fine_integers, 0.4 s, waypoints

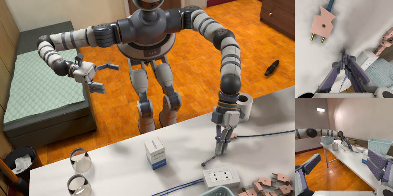R 401 -235 206, 56 83 -7, 83 -56 -2, 120. L 715 78 21, 45 -31 -84, 88 28 37, 3. Camera 1192 -226 766, -74 11 -66, 24 97 -11
40118,-23474,20605,-17009,-8805,-15690,11998,71483,7763,2135,16056,19994,602,268

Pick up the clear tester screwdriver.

40797,-22243,20355,-17072,-8116,-15524,7997,71488,7773,3030,16080,19995,612,0
